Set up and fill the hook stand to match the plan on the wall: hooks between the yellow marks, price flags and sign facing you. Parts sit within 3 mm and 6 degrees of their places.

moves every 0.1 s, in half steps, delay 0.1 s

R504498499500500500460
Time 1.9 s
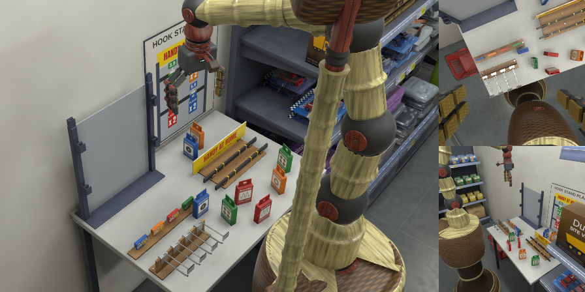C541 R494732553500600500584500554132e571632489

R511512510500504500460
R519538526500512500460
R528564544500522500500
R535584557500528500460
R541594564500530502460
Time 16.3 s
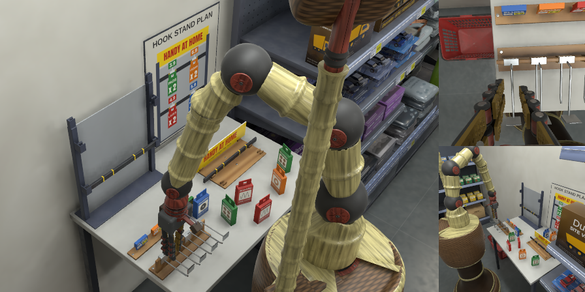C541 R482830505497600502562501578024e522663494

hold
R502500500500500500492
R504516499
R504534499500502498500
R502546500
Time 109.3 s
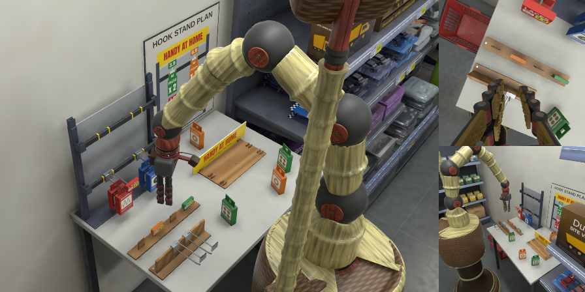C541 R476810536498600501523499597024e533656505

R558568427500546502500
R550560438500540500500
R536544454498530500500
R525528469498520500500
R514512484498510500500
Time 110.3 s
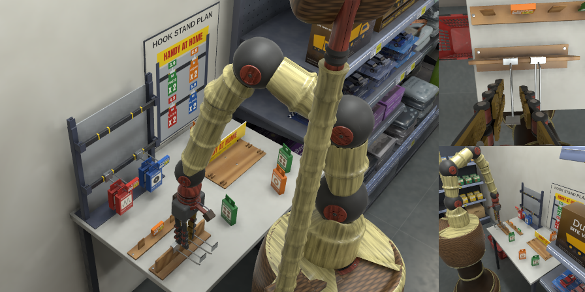C541 R491830516498600502563500578024e528663500

hold
hold
hold
R502516500500500502491
R502536500
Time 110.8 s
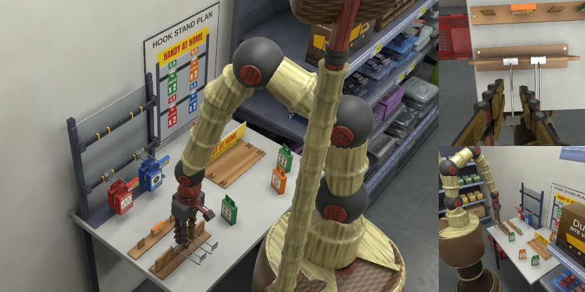C541 R491830516498600501563500578024e528663500

R504550499
R502550500
R502550500
R504546499
R504538499
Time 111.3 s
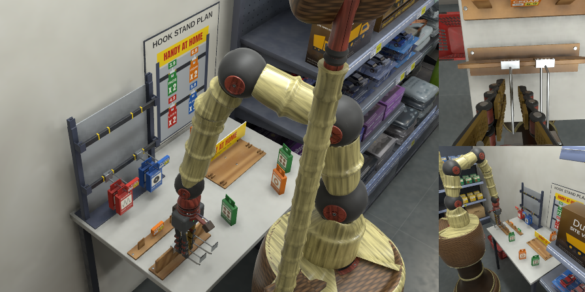C541 R491843516498600501563500578017e520673504

R504528499
R502512500
hold
hold
R502496500500500500485
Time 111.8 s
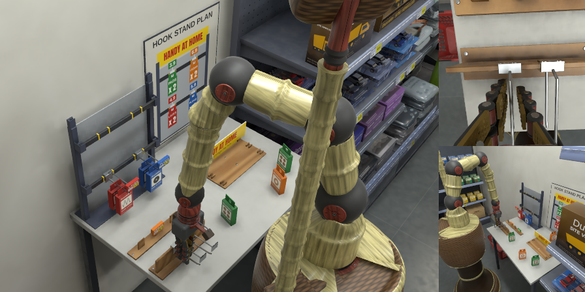C541 R491850516498600502563500578015e517678505

hold
hold
hold
hold
hold
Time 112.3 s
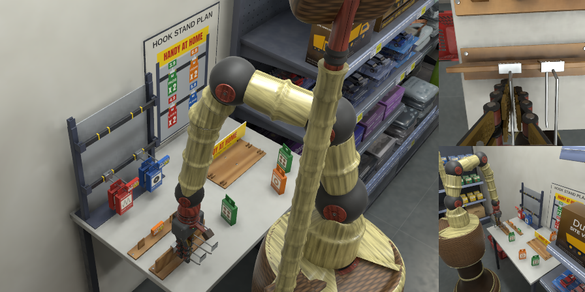C541 R491849516498600502563500578004e517679505

hold
hold
hold
hold
R502474500
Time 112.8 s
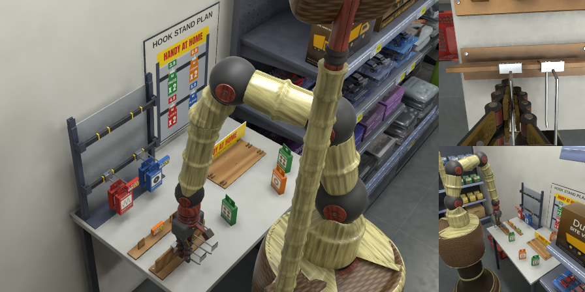C541 R491849516498600502563500578003e516679505

R502450500
R502434500
R497426505
R477416522
R451408544
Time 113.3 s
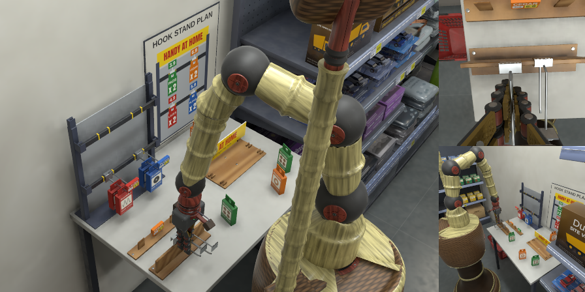C541 R491837516497600502562500578003e524668502

R434408558
R432410563
R430410564
R431410561
R431410561
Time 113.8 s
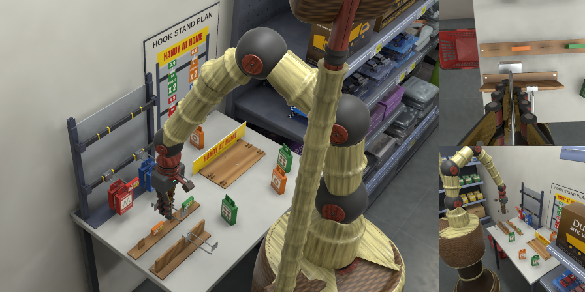C541 R474813531498600501563500578003e530658504

R431410561
R431410561
R433412561
R434412563
R433412561
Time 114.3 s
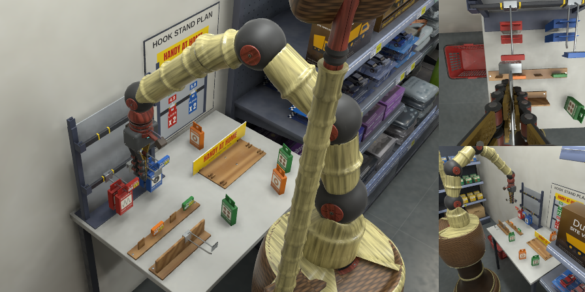C541 R454790547498600501563500578003e529656507

R438418555
R446428547
R461446535
R475464525
R490480511
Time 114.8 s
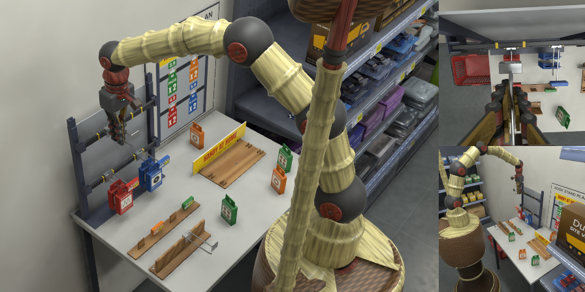C541 R438771562498600501563500578003e523658512

hold
hold
R504498499
hold
hold
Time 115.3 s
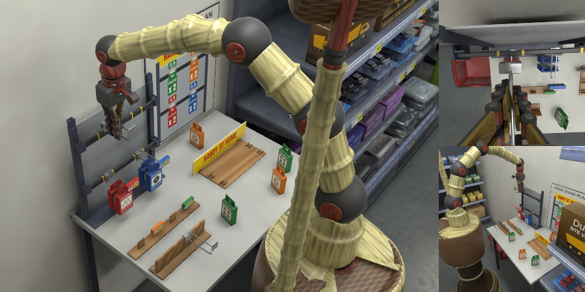C541 R436768563498600502563500578003e523658513

hold
hold
hold
hold
R504496499
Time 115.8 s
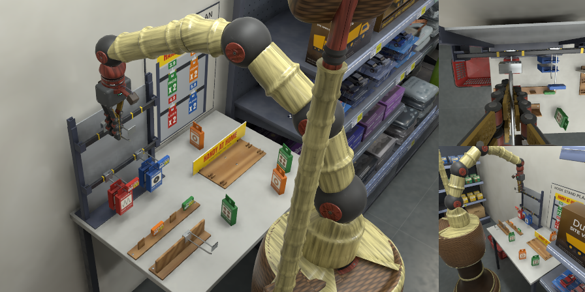C541 R436769563498600502563500578003e523658513

hold
hold
hold
hold
hold
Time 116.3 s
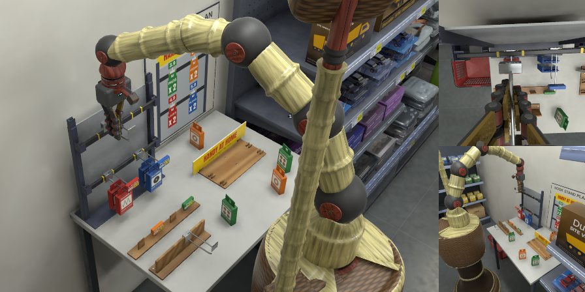C541 R436769563498600502563500578003e523658513

R498504507502500500500
R491512513503498497500
R490516511
R494512508
R499510504
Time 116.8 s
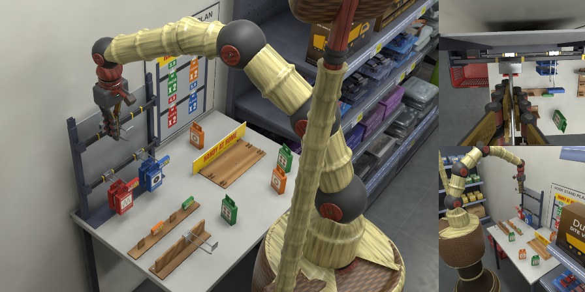C541 R434771565500600503562498579003e520661515

R500510502
R502512501502500501500
R500516502
R502516500501500504500
R502516500501500504500
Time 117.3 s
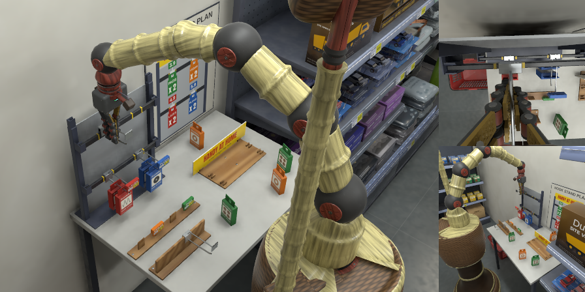C541 R433776566499600504562498579003e518663515

R502514500503500505500
R502514500505500505500
hold
R504498499500500502500
hold
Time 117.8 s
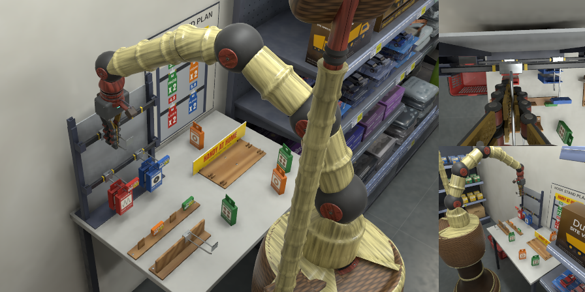C541 R433780566495600507562498578003e519663515

hold
hold
hold
hold
hold
